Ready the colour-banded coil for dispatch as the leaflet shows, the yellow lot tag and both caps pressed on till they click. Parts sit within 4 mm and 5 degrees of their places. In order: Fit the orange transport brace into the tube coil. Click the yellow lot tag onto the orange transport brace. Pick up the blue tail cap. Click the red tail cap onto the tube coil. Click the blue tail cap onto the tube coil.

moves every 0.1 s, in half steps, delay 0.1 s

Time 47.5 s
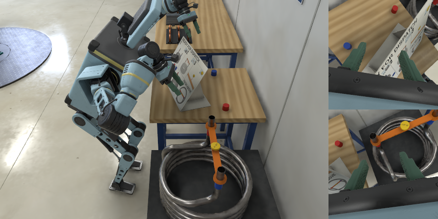C539 R521672495560579487479500402063e453673448 L551674632539579453423500437066e497668718

L567552535502498502500e508534503
L575558539502498502500
L573562537504498502500
L563574534504496504500
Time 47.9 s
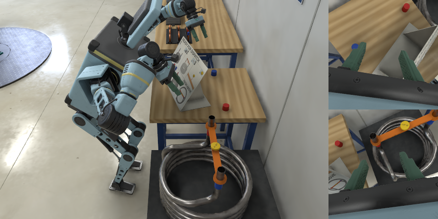C539 R521672495560579487479500402063e453672448 L567687641538580455423500436066e499675718

L552586528504496504500
L540592525504496504500
L534596524506494504500
L530596524506494504500e502514498
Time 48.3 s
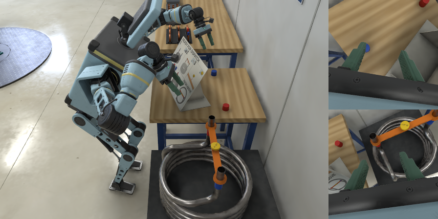C539 R521672495560579487479500402063e453672448 L576704646537583458425500434066e500680718

L530596526506494506500
L532590526506494506500
L532586522506494506500
L525566514506494504500
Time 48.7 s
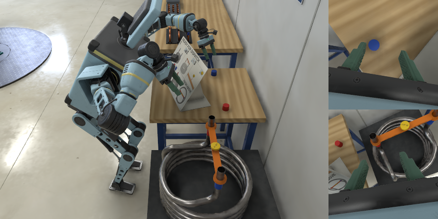C539 R521672495560579487479500402063e453672448 L584727652535587464428500430066e502683716

L515546507504496504500
L506522502
hold
hold
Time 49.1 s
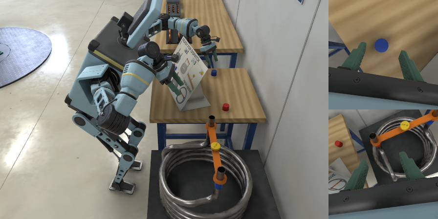C539 R521672495560579487479500402063e453672448 L586733653534588466430500429066e504685715

hold
hold
L506520496
L509542491
L511556487
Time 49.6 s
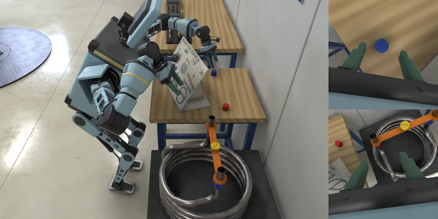C539 R521672495560579487479500402063e453672448 L587737652534588466430500429066e505686714

L513558487
L509552491
L506542496
L504534498e508504493
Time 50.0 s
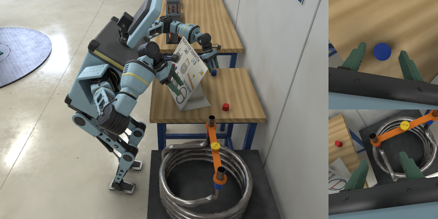C539 R521672495560579487479500402063e453672448 L589748650534588466430500429066e508690712

L502530498
L500516498
hold
L500500500
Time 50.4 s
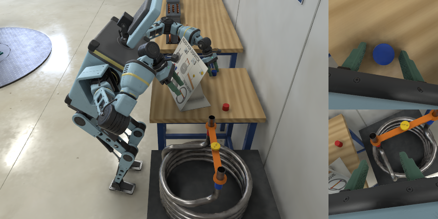C539 R521672495560579487479500402063e453672448 L589752650534588466430500429066e508690711

hold
L500500500500500500460
L500500500500500500460
L500500500500500500460
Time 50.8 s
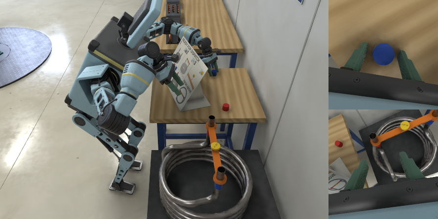C539 R521672495560579487479500402063e453672448 L589752650534588466430500429039e508690711

L500500500500500500460
L500500500500500500490
L500500500500500500490
L500500500500500500490
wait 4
R515512513500494500500 L500480500
R532526526500486500500 L500458502
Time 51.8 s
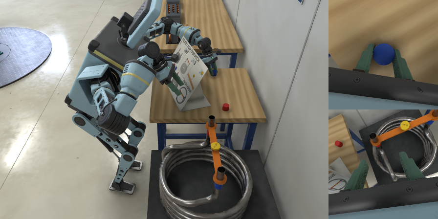C539 R521672495560579487479500402063e454673448 L589752650534588466430500429037e508690711

R547540541500478500500 L499440510
R558548552500472498500 L495428516
R564556558500468498500 L485414515
R566558559500468498500 L474406508
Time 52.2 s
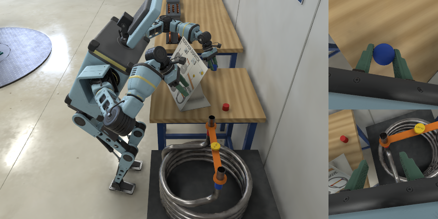C539 R532681505562579498497500400063e461678450 L588738652534588466430500429037e505686714

R564560558500470498500 L466404496500498500500
R564562556500470500500 L463406485
R566560553500472498500e540528521 L460410477500498500500e490468503
R568560555502474498500 L458410471500498500500
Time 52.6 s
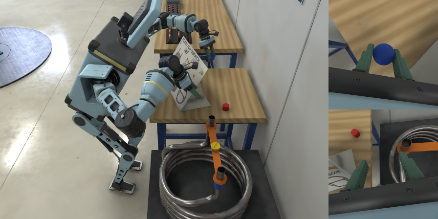C539 R546695518561579512520500402063e471685455 L581717650535588467430500428037e502680716

R566558555502476498500 L454412469500496500500
R566558555500476498500 L452416467
R568554555500478498500 L450418468500498502500
R568552557500480500500 L445420466500496502500
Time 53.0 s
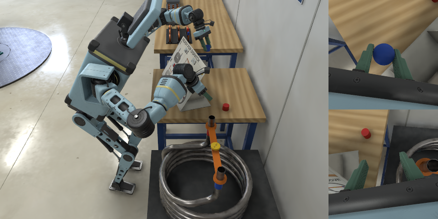C539 R560707530558578523537500407063e481691463 L570699644536587468432501426037e502674715

R568552559500480500500 L441422466500494500500
R568552559500480498500 L438426468500494500500e499464492
R568552557500480498500 L438430472500494502500e499460490
R566554555502480498500 L440436478500494502500e503468488
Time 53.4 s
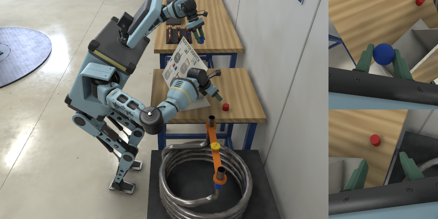C539 R574719543554578532551500414063e492697474 L557682637537588469436501424037e502667713

R562556554502480498500 L455452483500496502500e509484487
R553556546500480498500 L471468490500496502500e509492489
R539544535500484498500 L486482495
R524532522500488500500
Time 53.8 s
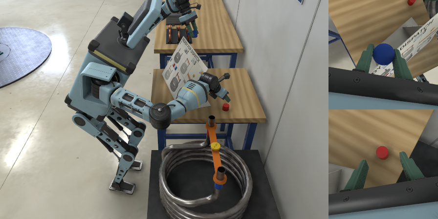C539 R586730554549578540563500423063e499702486 L549673634537588471438500421037e504664711

R511516509
R504506502
hold
hold
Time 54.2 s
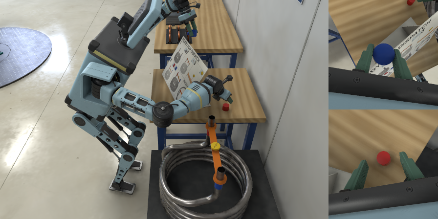C539 R588734556547578542566500425063e500703488 L548672634537588471438500421037e504664711

R505518508
R511538513
R513552517
R513552517
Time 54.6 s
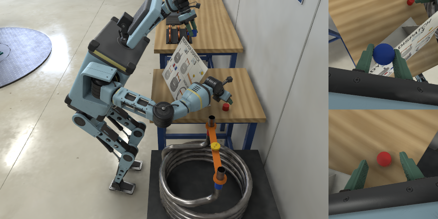C539 R590739558547578542566500425063e501706491 L548672634537588471438500421037e504664711

R509546513
R507540508
R506534504
R504530502
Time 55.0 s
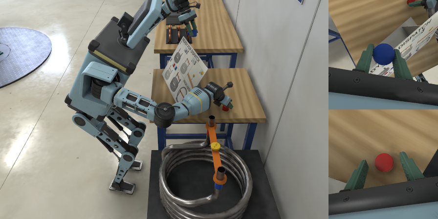C539 R592749561547578542566500425063e501710495 L548672634537588471438500421037e504664711

R502518502
R500506502
hold
hold
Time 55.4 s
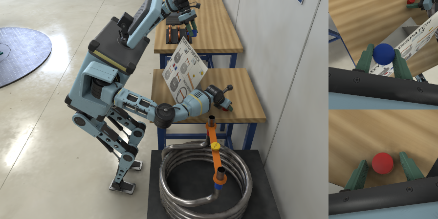C539 R592752561547578542566500425063e501711496 L548672634537588471438500421037e504664711

R500500500500498500460
R500500500500498500460
R500500500500500500460
R500500500500500500460
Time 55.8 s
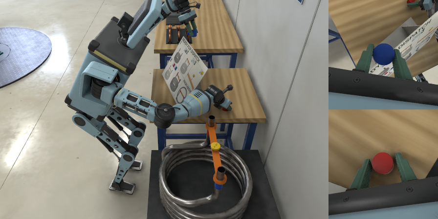C539 R592752561547578542566500425038e501711496 L548672634537588471438500421037e504664711

R500500500500500500490
R500500500500500500490
R500500500500500500490
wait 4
R500480498
R498458496500504498500
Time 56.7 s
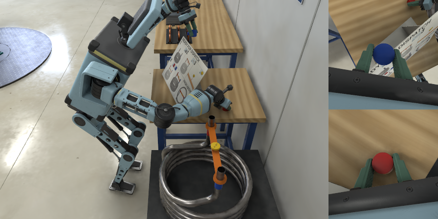C539 R592751561547578542567500425037e501710495 L548672634537588471438500421037e504664711

R489442483500512498500
R475440466500520500500
R462438447502524500500e473468436
R451444433502526500500
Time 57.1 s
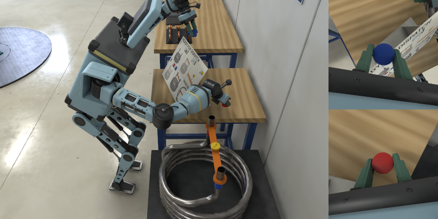C539 R587738554553577536556500417037e498705486 L548672634537588471438500421037e504664711

R447448426500524502500
R445450428500522502500
R445444430500522500500
R445442432500522500500
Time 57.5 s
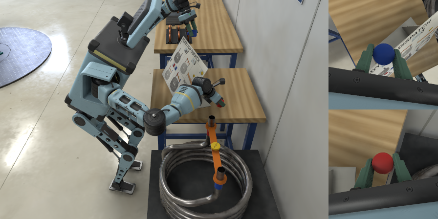C539 R576726538559577526541500409037e488700471 L548672634537588471438500421037e504664711

R445442432500520502500
R443442432500518502500
R441444432498518502500
R441450432498516502500e447468456
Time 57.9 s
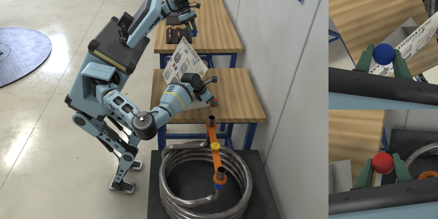C539 R564714523562577517527500404037e478694460 L548672634537588471438500421037e504664711

R441454428500516500500
R440460424500516502500
R442470424500516502500
R451482425500516502500
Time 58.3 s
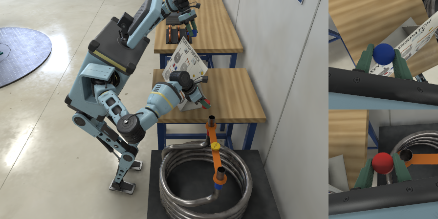C539 R551705507563577510515500401037e464689451 L548672634537588471438500421037e504664711

R470500440500516500500
R487514459500514500500
R497514480
hold
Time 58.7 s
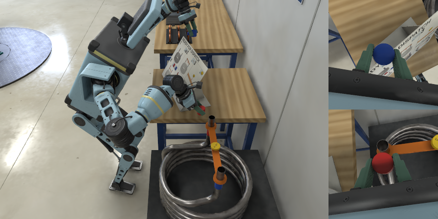C539 R547706497564577504506500400037e456690448 L548672634537588471438500421037e504664711

hold
R520506501
R540512503
R552516504e539502517
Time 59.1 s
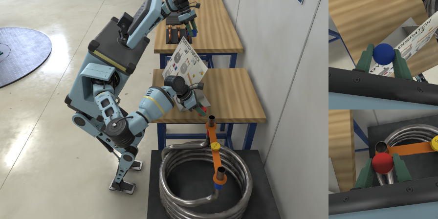C539 R551707498563577504506500400037e460691449 L548672634537588471438500421037e504664711

R554516504e537500517
R542516503
R526518502
R512520501
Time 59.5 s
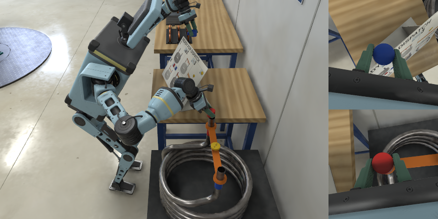C539 R560711499563577504506500400037e466692452 L548672634537588471438500421037e504664711

R504518500
R500516500
R500514500
R500514500
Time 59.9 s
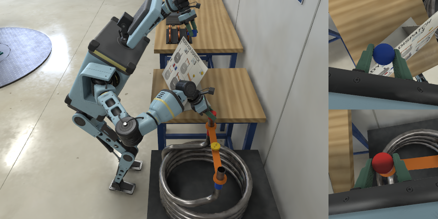C539 R561714499564577504506500400037e466693452 L548672634537588471438500421037e504664711

R500516498
R500508498
hold
hold
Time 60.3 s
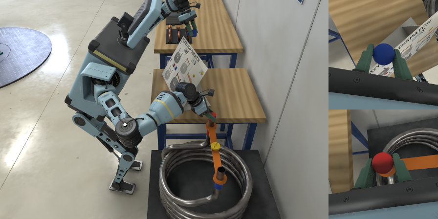C539 R561716499564577504506500400037e465694452 L548672634537588471438500421037e504664711

R500510498
R500518498
R500522498
R500520498
R500518498
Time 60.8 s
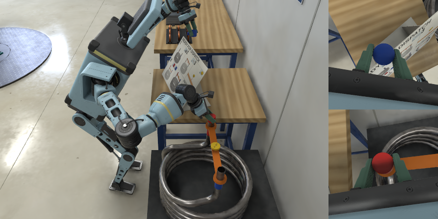C539 R561720499564577504506500400037e465696452 L548672634537588471438500421037e504664711

R500514498
R500518498
R500522498
R500522498
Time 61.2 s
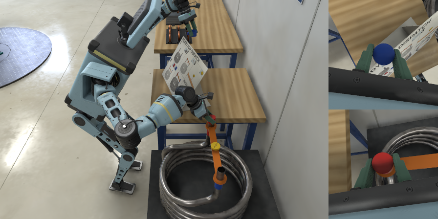C539 R561721499565576504506500400037e464696451 L548672634537588471438500421037e504664711

R500524498
hold
hold
R500518498
R500512498
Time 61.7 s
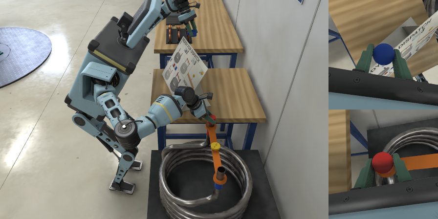C539 R561721499565576504506500400037e464696451 L548672634537588471438500421037e504664711

R500506498
R500500498
hold
R500498498
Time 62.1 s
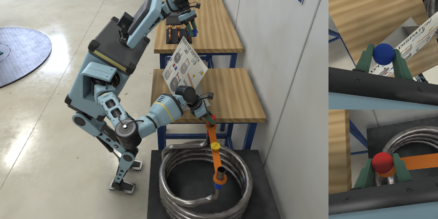C539 R561721499564577504506500400037e465696452 L548672634537588471438500421037e504664711

hold
hold
hold
R500500498500500500522
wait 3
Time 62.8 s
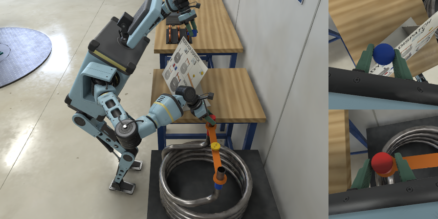C539 R561721499564577504506500400059e464696451 L548672634537588471438500421037e504664711

R498496500
R490480501
R478462500
R464448495500502500500
